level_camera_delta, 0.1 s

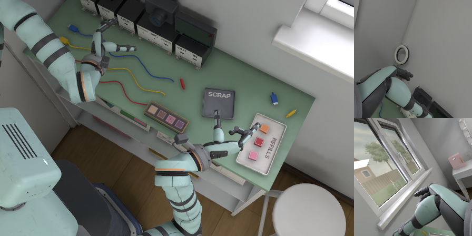R 146 824 310, 36 14 92, 93 -6 -35, 61, tips 13 -11 103, 13 89 104, 5 37 66. L -141 859 568, 78 34 53, 54 7 -84, 81, tips 13 10 103, 18 -89 104, 3 -89 105. Camera 1989, 0 93 36, 100 0 0

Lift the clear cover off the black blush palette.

R500500500500500500499t500500500i500500500m500500496 L500500500500500500500
